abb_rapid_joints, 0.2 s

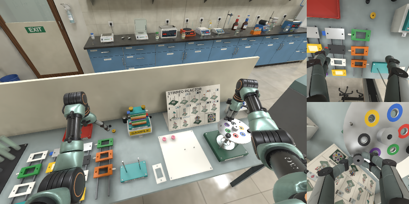R joints 41 40 51 29 -98 -165, 543 -584 196, 0 0 -100, -78 63 0, 17, tips 0 -18 145, 12 16 146, -12 15 146. L joints 39 -2 73 -2 -112 91, 603 217 203, 0 0 -100, 0 -100 0, 126, tips 0 75 145, 12 -74 147, -12 -74 147. Torso joints 813. Base. Head -12 42. Camera 136 -20 795, 72 -16 -67, -21 -98 0
T_ROB_R: MoveAbsJ [41.3,39.6,51.1,29.2,-98.5,-164.9], vmax, fine, tool0;
T_ROB_R: g_MoveTo 16.8;
T_ROB_R: Set_thumb [0.0,-18.2,145.2];
T_ROB_R: Set_index [11.5,16.4,146.3];
T_ROB_R: Set_middle [-11.5,15.0,146.3];
T_ROB_L: MoveAbsJ [39.1,-2.4,73.2,-1.9,-111.9,90.8], vmax, fine, tool0;
T_ROB_L: g_MoveTo 126.1;
T_ROB_L: Set_thumb [0.0,75.1,145.4];
T_ROB_L: Set_index [11.5,-74.1,146.5];
T_ROB_L: Set_middle [-11.5,-74.1,146.5];
Set_torso [812.9];
Set_base [0.0,0.0,0.0];
Set_head [-12.4,42.2];

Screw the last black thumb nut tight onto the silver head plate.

T_ROB_R: MoveAbsJ [41.2,39.5,50.8,29.2,-98.1,-165.0], vmax, fine, tool0;
T_ROB_R: g_MoveTo 2.2;
T_ROB_R: Set_thumb [0.0,-6.5,141.1];
T_ROB_R: Set_index [11.5,4.5,142.3];
T_ROB_R: Set_middle [-11.5,8.2,144.1];
Set_base [0.0,-0.2,0.0];
